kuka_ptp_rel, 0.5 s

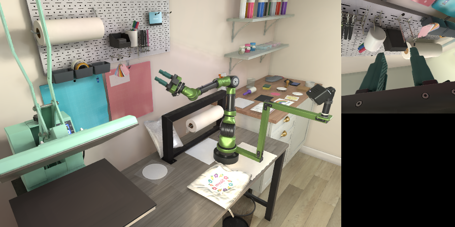R joints -23 -20 -37 115 51 -66 -82, 347 -260 1364, 52 -69 50, 77 13 -62, 40. Camera 1216 735 1721, -63 -66 -41, -71 70 -2

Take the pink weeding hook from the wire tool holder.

PTP_REL {A1 1.70, A2 10.52, A3 -0.75, A4 -20.24, A5 32.03, A6 -7.95, A7 1.94}
